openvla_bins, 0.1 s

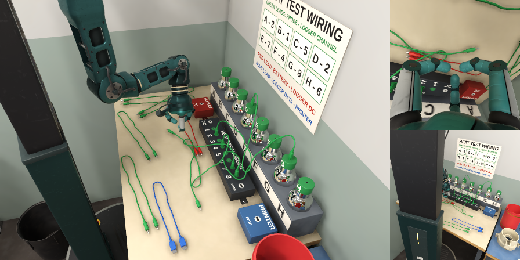R -60 -21 1117, -5 65 76, -18 -76 63, 20, tips 0 -18 137, 16 9 137, -16 9 136. Base. Camera 797, 1 -76 -65

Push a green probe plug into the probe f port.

125 129 134 134 124 152 35 128 128 128 128 128 128 128 128 128 128 128 128
